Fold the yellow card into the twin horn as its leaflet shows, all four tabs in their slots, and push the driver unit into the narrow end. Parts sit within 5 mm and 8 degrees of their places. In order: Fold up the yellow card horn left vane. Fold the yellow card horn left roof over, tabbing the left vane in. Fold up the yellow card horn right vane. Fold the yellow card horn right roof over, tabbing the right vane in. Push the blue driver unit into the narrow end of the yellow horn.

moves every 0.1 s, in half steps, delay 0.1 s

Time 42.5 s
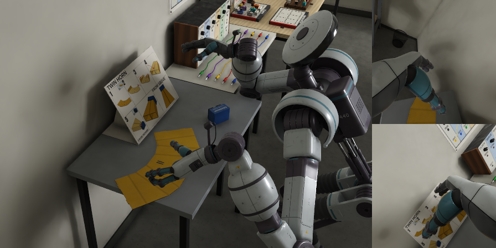C536 R507740706409523466467507594119t521486652i530630654m506630655e589816764 L482759549432537563552464577119t521513652i530370654m506370654e594819497

hold
R500496500e498506489 L500498500
R502488499e492516465 L502490499e490500507
R502478499e487520444 L502478499e484496513
R502470499e489514438 L501468497e482488512
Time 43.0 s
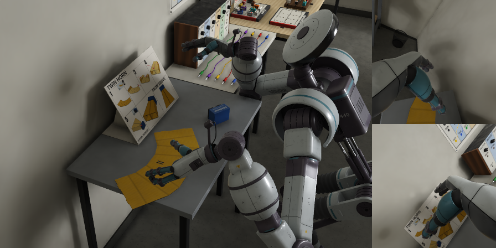C536 R508739707409523466467507594119t521486652i530630654m506630655e588818761 L482757549432536563552464577119t521513652i530370654m506370654e593819497

R500500500 L501500497e503498498
L502496496
hold
hold
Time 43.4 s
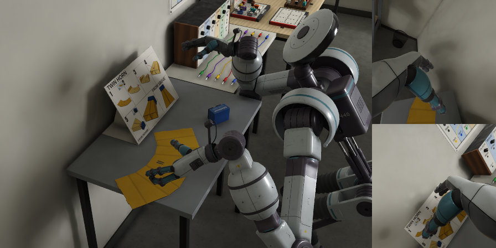C536 R508738706409523466467507594119t521486652i530630654m506630654e588818760 L483757549432537563552464577119t521514652i530370654m506370654e593819498

hold
hold
hold
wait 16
Re505486518
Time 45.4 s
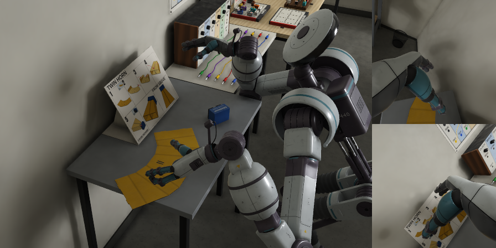C536 R508738707409523466467507594119t521486652i530630654m506630654e588818761 L482758549432537563552464577119t521514652i530370654m506370654e593819498

Re513462546
Re522442567
Re524432570
Re525430567
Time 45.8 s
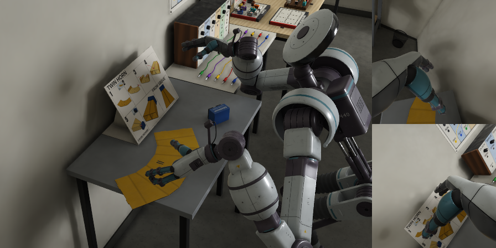C536 R508739706409523466467507594119t521486652i530630654m506630654e590811768 L482758549432536563552464577119t521514652i530370654m506370654e593819498

Re524428563
R500498500e524426559
Re526424555
Re525422550
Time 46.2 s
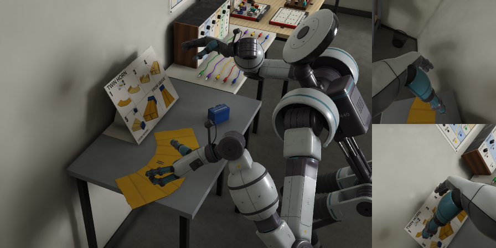C536 R508739707409523467468507594119t521486652i530630654m506630654e595797781 L482758549432536563552464577119t521514652i530370654m506370654e593819498

Re524428544
hold
hold
hold
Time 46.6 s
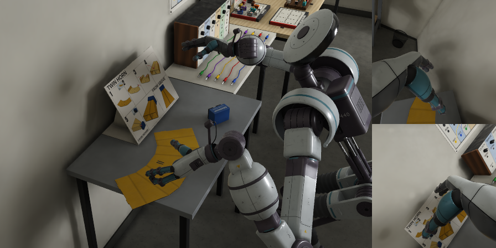C536 R508738707409523467467507594119t521486652i530630654m506630654e599784788 L483758549432536563552464577119t521514652i530370654m506370654e593819498

hold
hold
B498503499
B496506499
B494510498
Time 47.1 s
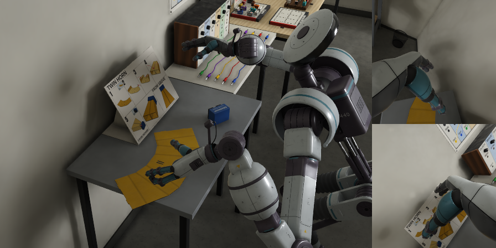C536 R508738707409523466467507594119t521486652i530630654m506630654e600784788 L482758549432537563552464577119t521514652i530370654m506370654e593819497

B492514497
B490517496
B488520496
B487523495
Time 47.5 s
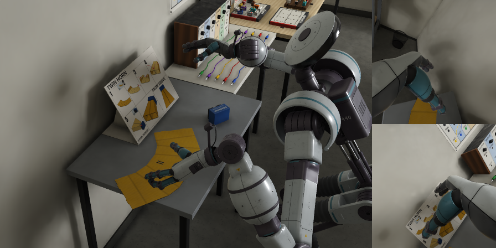C536 R508738703409523467468507594119t521486652i530630654m506630654e601784783 L482757545432537564553464577119t521514652i530370654m506370654e592819492

B485527494
B483530493
B481532493
B480534493
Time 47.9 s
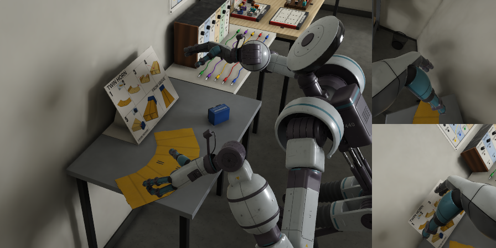C536 R510739692408523468469508595119t521486652i530630654m506630654e604784772 L481758535433537565554464576119t521514652i530370654m506370654e590819481

B479536493
B478538492
B477539491
B477540491
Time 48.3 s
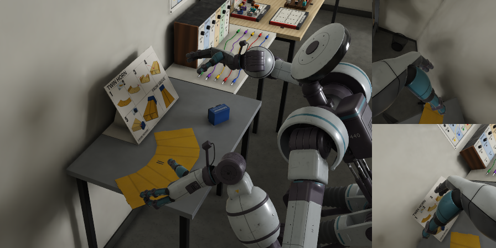C536 R512738679407523470471507595119t521486652i530630654m506630654e608784756 L480757522434537566556464575119t521514652i530370654m506370654e588819466

B476541491
B476542491
B475543491
B475543491
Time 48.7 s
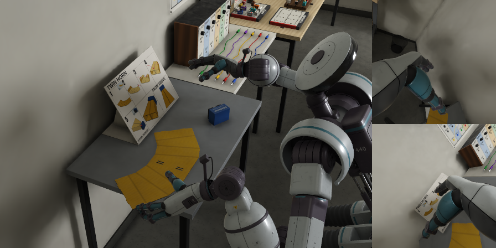C536 R514738665407523472473507596119t521486652i530630654m506630654e612784738 L478758510436537568557464574119t521514652i530370654m506370654e584819449

B475542491
B476541491
B477540491
B478539492
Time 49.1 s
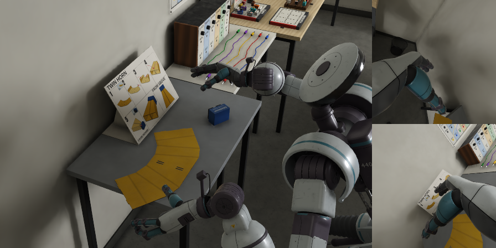C536 R516738647406523475476507597119t521486652i530630654m506630654e615784720 L476758492438537569560464572119t521514652i530370654m506370654e580819431

B479538492
B479536493
B480533493
B482531493
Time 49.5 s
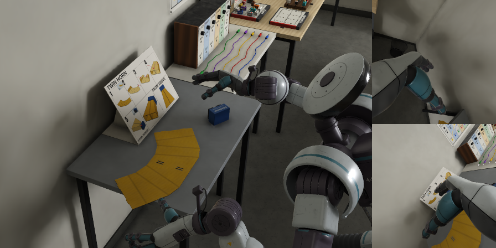C536 R517738632405523477478507597119t521486652i530630654m506630654e618784703 L473758479440537571561464571119t521514652i530370654m506370654e576819415

B484528493
B485525494
B487522496
B489519496
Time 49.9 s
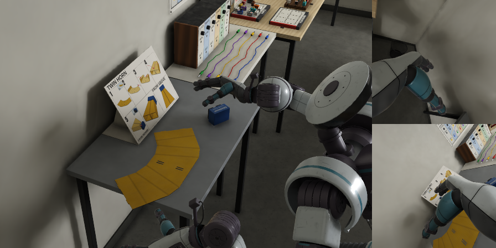C536 R517738621405523479480507598119t521486652i530630654m506630654e620784690 L471758469441537572562464569119t521514652i530370654m506370654e573819403

B491516497
B493513497
B495509498
B497505499
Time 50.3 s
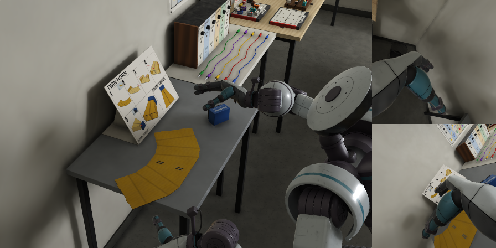C536 R518738615405523480481507598119t521486652i530630654m506630654e620784683 L470758463442536572563464569119t521514652i530370654m506370654e571819396

hold
hold
hold
hold
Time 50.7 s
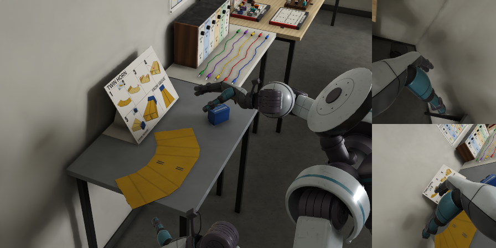C536 R518738614405523480481507598119t521486652i530630654m506630654e620784681 L470758462442536573563464569119t521514652i530370654m506370654e571819395

hold
hold
R500496500e493514490 L500496500
R500486500e483536473 L500488500e492498510
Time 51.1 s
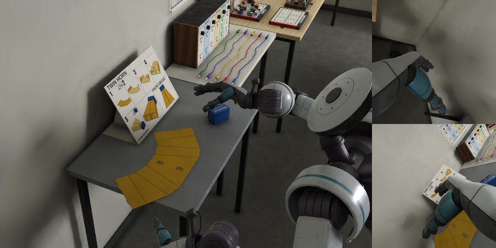C536 R518738614405523480481507598119t521486652i530630654m506630654e621784681 L469758462442536573563464569119t521514652i530370654m506370654e571819395

R502476499e474546460 L502476499e485494514
R501468497e475540454 L502466499e484486515
R500458500e476526451 L502456499e484472513
R500448500e475516450 L500448500e483464511
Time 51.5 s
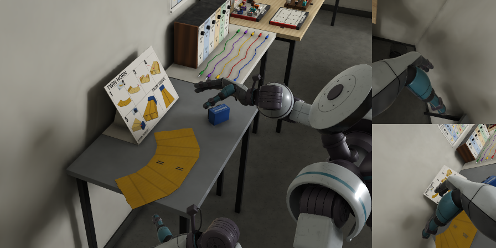C536 R518734614405524480481507598119t521486652i530630654m506630654e616791675 L470753462442536573563464569119t521514652i530370654m506370654e569817397

R500442500e471508447 L500442500500500500500e478460510
R499440498e471498452 L499442498e478458510
R500448500501502502500e481492460 L499448498e485460507
R500454500e490488466 L500454500e490462507
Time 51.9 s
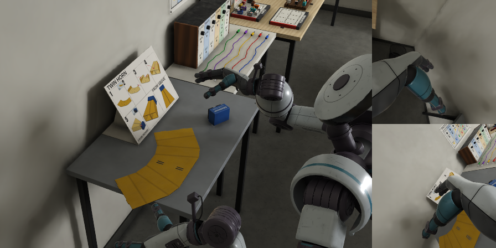C536 R518724614405524480481507598119t521486652i530630654m506630654e611793664 L470743461442536573563464569119t521514652i530370654m506370654e564809399

R500454500e491486468 L501454502e491462508
R500452500e491482468 L500452500e491462508
R500452500e491480468 L500452500e491462508
R500452500e491478468 L500452500501500502500e491462508
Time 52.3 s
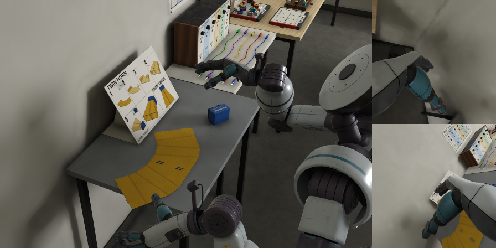C536 R518712613405523480481507598119t521486652i530630654m506630654e608789658 L470732461442536573564464569119t521514652i530370654m506370654e562801401

R501450497e488476467 L502450499e489462509
R500452500e492476469 L502452499e491462508
R500452500e494476468 L500454500e489460509
R500452500e495476467 L500454500e490460511
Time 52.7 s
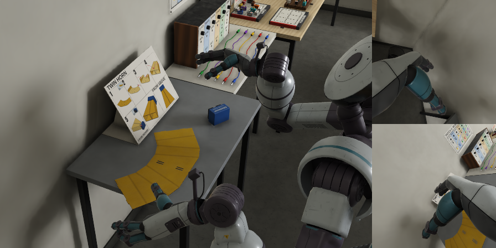C536 R518704613405523480481507598119t521486652i530630654m506630654e606784651 L470723461442535573564464568119t521514652i530370654m506370654e560793402

R502452499501500502500e497474466 L499452498e490460511
R502454499e500474467 L501454497e493462512
R500456500e500474467 L502456499e493464512
R500454500e497472462 L502454499e492462513
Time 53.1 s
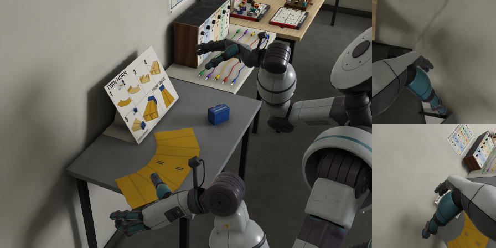C536 R518693613405523480481506598119t521486652i530630654m506630654e605779645 L470713461442535573564464568119t521514652i530370654m506370654e558786405

R500456500e497474459 L500454500500498500500e493462514
R499456498e502474458 L500458500e495464515
R500458500e504474455 L500458500e495464518
R500462500e506480446 L500460500e497468521
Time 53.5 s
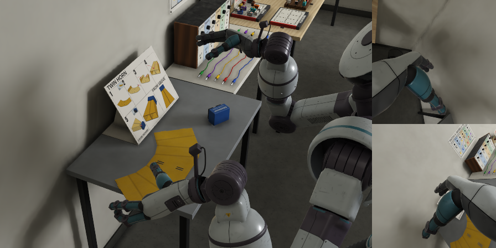C536 R518684613405523480481506598119t521486652i530630654m506630654e605773637 L470703461441535573563464569119t521514652i530370654m506370654e557778408

R500468500e511484440 L500466500e499472524
R497480499499500498500e517490439 L498478501499500498500e506480527
R497494502e507504438 L498490501e500490526
R496504505497502499500e497514447 L498500501499500498500e496500519
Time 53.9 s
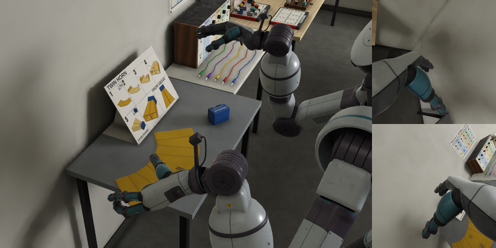C536 R518677613405523480481506598119t521486652i530630654m506630654e607770626 L470697461441535573564464569119t521514652i530370654m506370654e557772412

R497510502e492514469
L497496499
hold
hold
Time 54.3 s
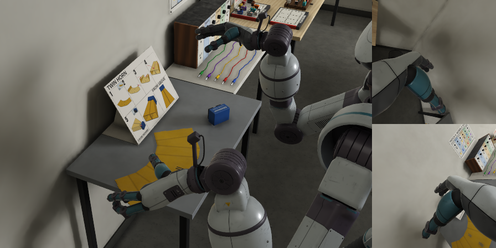C536 R517678614405523480481508598119t521486652i530630654m506630654e607772619 L469697462442537573563464569119t521514652i530370654m506370654e557773415

hold
Rt509505502i500504499m500501500
Rt546532501i502518492m500511498
Rt572569484i504530484m500528494
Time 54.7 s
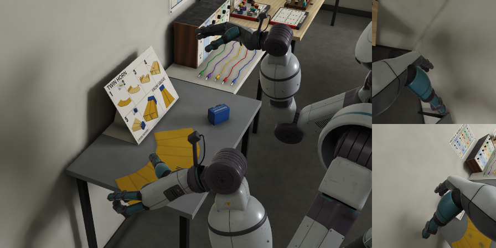C536 R518678614405523480482508598119t523487652i530630653m506630655e607772619 L470697462442536573563464569119t521514652i530370654m506370654e557773415

Rt564600459i506537475m500549479
Rt516608442i506531474m501545475
Rt480580453m501523485
Rt476539478i502507493m500512489
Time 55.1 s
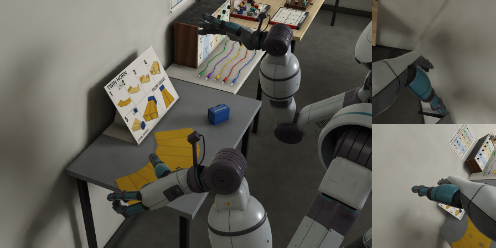C536 R518678614405523480482508598066t603585616i535666632m506677637e607772619 L469697462442536573563464569119t521514652i530370654m506370654e557773415

Rt485511496i500499500m500504496
Rt498500501i498478512m500490507
Rt503497502i497450513m500456520
Rt503496503i497438501m501432513
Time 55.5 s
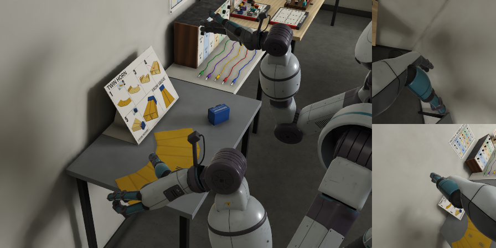C536 R518678614405523480482508598031t577624595i536667631m506685630e607772619 L469697462442536573563464569119t521514652i530370654m506370654e557773415

Rt505495503i498453491m501435499
Rt504496502m500461491
Rt503497501i500493496m500485494
Rm500495498
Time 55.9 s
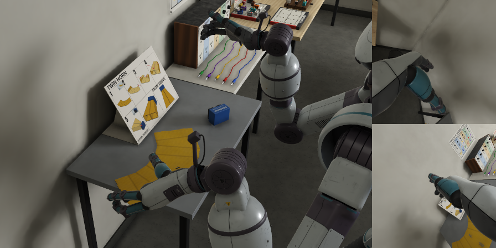C536 R518678614405523480482508598000t582619598i533602631m507610640e607772619 L469697462442536573563464569119t521514652i530370654m506370654e557773415

Ri500499499
Rm500499499 Lt508495502i500496498m500499500
Lt545468501i502482492m500489498
Lt572431484i504471484m500472494
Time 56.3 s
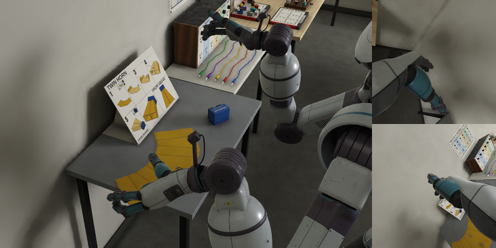C536 R518678614405523480482508598000t584618598i533601630m507605638e607772619 L469697462442536573563464569119t523513652i530370653m506370655e557773415

Lt564400459i506464476m500458485
Lt516392442i506470475m501455475
Lt481420453i504479480m501469478
Lt476460476i501495495m500488490
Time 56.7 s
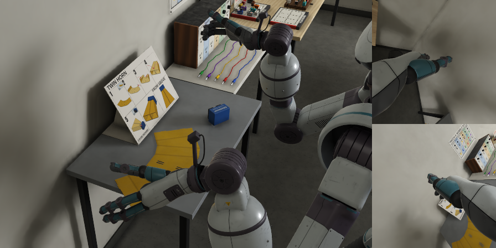C536 R518678614405523480482508598000t584618598i533600630m507605637e607772619 L469697462442536573563464569053t598398607i536329627m506320635e557772415

Lt486489495i498503503m500501501
Lt496510509i491530523m499530520
Lt490528516i488571532m499594518
Lt478544514i492597523m501618480
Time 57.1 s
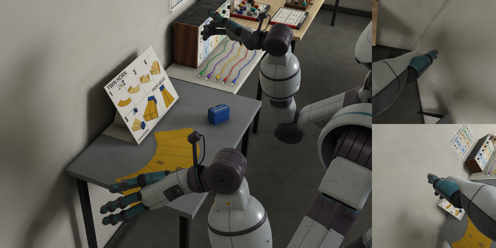C536 R518678614405523480482508598000t584618598i533600630m507605637e607772619 L469697462442536573563464569022t575380600i531344640m506331643e557773415

Lt462554500i497578508m503594446
Lt465545491i500543497m503542449
Lt477526492m501510477
Lt490510496m501502492
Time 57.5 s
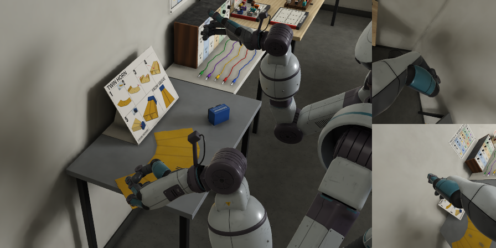C536 R518678614405523480482508598000t584618598i533600630m507605637e606772619 L470697462442536573563464569000t539440606i524432656m508444600e557773415

Lt497502498m500501495
Lt498502498i501504499
L498502504
L494504509i501504499m500500499
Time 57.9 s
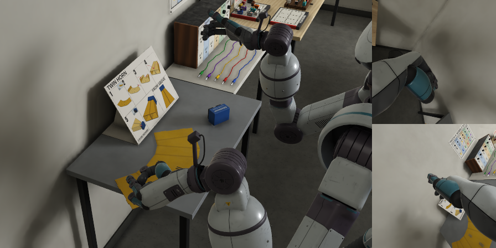C536 R518678614405523480482508598000t584618598i533600630m507605637e606772619 L469697462442536573563464569000t532445601i525436655m508446594e557773415

L489508516497502499500t499500499i500504499e493500507
L485510524497504499500t499500499e488500510
L480512532496506498500e487502513
L476516540494506499500e486502516
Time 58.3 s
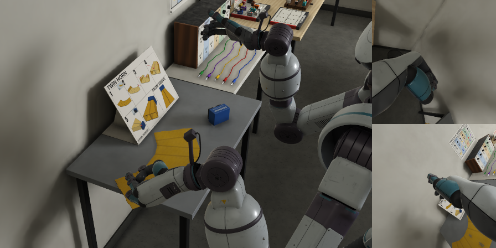C536 R518678614405523480482508598000t584618598i533600630m507605637e606772619 L468698465443537573564465568000t530445600i526439654m508446593e556773416

L473516546494506499500i500501500e483502518
L471524555493508500500e484506520
L469524563493510500500e482504524
L469526570491510501500e481504526
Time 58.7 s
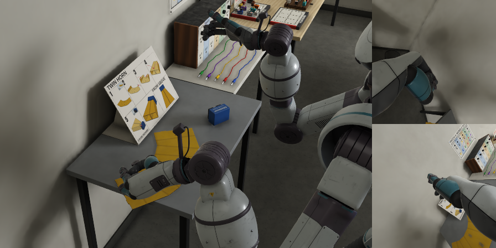C536 R518678614405523480482508598000t584618598i533600630m507605637e606772619 L462703476447541574568468566000t530445600i526440654m508446593e552773419

L468530576491510501500e478504529
L467534586489512502500e476504530
L467534593488514500500e474502533
L470534601487514501500e473500536
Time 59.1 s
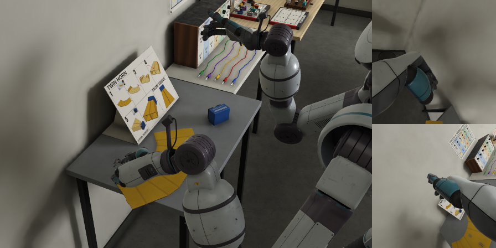C536 R518678614405523480482508598000t584618598i533600630m507605637e606772619 L456709492453547575573473563000t530446600i526440654m508446593e548773425

L474538607486516504500e475500538
L478544614484516505500e475502538
L482544619483518506500e473500539
L487544623480518506500
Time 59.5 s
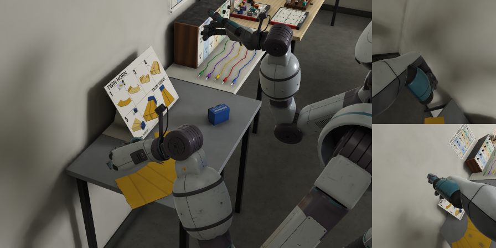C536 R518678614405523480482508598000t584618598i533600630m507605637e606772619 L451717514460554574580481557000t530446600i526440654m508446593e542773432

L493548626481518508500
L499550627479520509500
L504552631479522511500e474494541
L510552629477522512500e472488537
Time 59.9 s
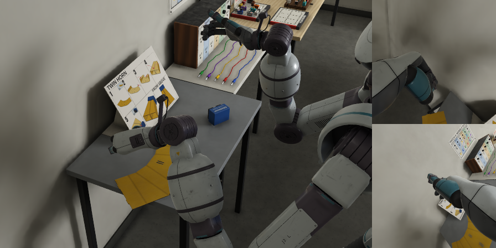C536 R518678614405523480482508598000t584618598i533600630m507605637e606772619 L450726536466562571587492549000t530446600i526440654m508446593e536772441

L516554628475522514500e472488537
L522556626475522514500e474490541
L527558623476522515500e476488540
L534560619476524518500e476488537
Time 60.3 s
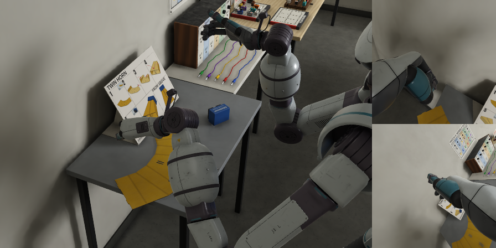C536 R518678614405523480482507598000t584618598i533600630m507605637e606772619 L454739565471572563594509533000t530446600i526440654m508446593e530770450

L537562612476524518500e477486534
L540562605476524518500e477486534
L541558597476524518500e478482533
L544562590474524519500e479482530
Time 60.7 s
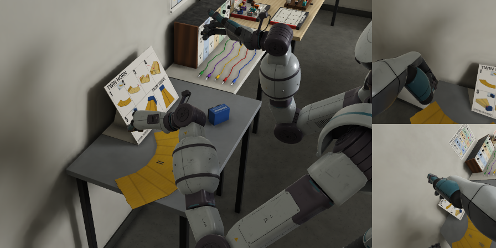C536 R518678614405523480482507598000t584618598i533600630m507605637e606772619 L462751587470578554595526515000t530446600i526440654m508446593e525767457

L543560582475524521500e480482527
L545562573477524520500e481484526
L542562565479522519500e482484524
L541558559479522519500e482482524
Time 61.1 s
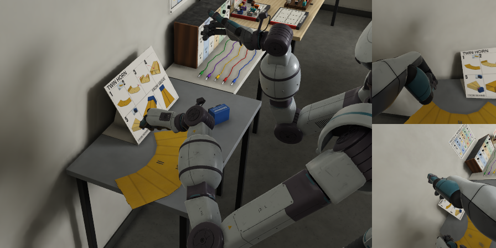C536 R518678614405523480482508598000t584618598i533600630m507605637e606772619 L471764603466583545591540494000t530446600i526440654m508446593e521763464

L540556550480520517500e484482523
L538554544479520516500e486482519
L536550537482518516500e488482518
L530546531484516515500e488484515
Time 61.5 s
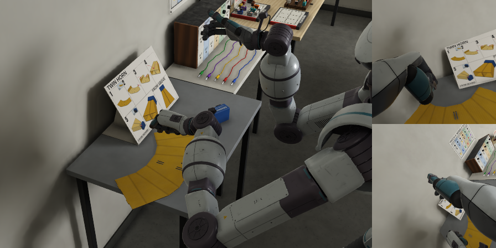C536 R518678614405523480482507598000t584618598i533600630m507605637e606772619 L479775613461584537583550475000t530446600i526440654m508446593e518760469

L528546525484516513500e489488512
L523538521486514511500e489488512
L520532516488512510500e491488508
L518528512491510508500e493488507
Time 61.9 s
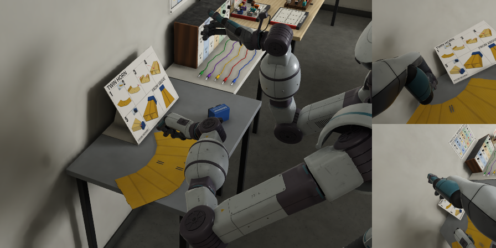C536 R518678614405523480482508598000t584618598i533600630m507605637e606772619 L484784617456584533575554462000t530446600i526440654m508446593e516757472

L514524510493508507500e494490506
L512518507494506506500e495494503
L508514505495506503500e497496502
Le497498499
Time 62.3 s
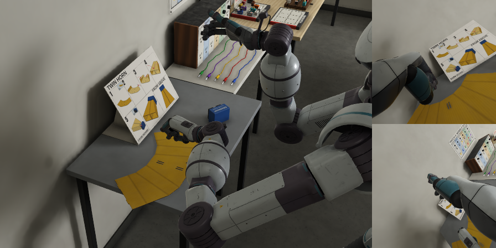C536 R518678614405523480482508598000t584618598i533600630m507605637e607772619 L486788619453583531570556456000t530446600i526440654m508446593e515756474

hold
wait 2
L500500500
R494502494503496498500
R480506480508490495500
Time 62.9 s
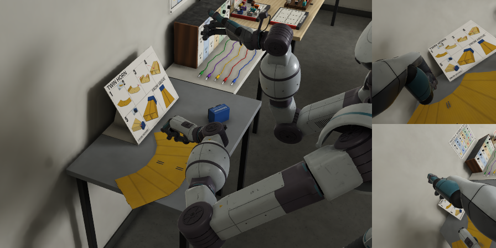C536 R518678614405523480482508598000t584618598i533600630m507605637e606772619 L487788619454583531569556454000t530446600i526440654m508446593e514755474

R461510458515484490500
R444518436521476484500e486478511
R430528414529466479500e483470518
R420540399537458476500e482466524
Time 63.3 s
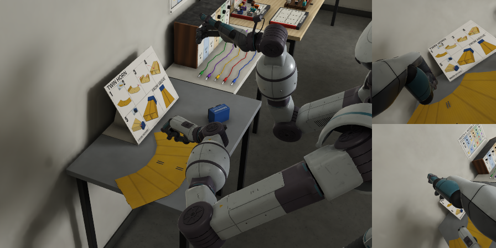C536 R511680606409531473471500596000t584618598i533600630m507605637e605770620 L487789619454583531569556454000t530446600i526440654m508446593e514755474

R416556385542450473500e479462523
R416574373545444471500e477456527
R420592369549440468500e476448530
R426614371550436467500e477444531
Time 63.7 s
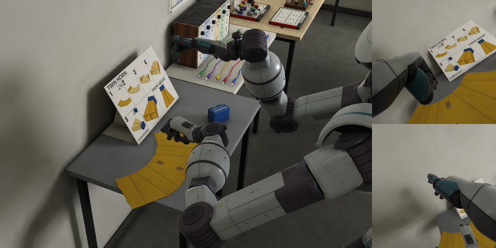C536 R495692583429557459441483579000t584618598i533600630m507605637e600761625 L487789619454583531569556454000t530446600i526440654m508446593e514755474

R437626384549432466500e476438532
R449640399547432465500e476434532
R459650422545432466500e477430531
R468650447543436467500e476424530
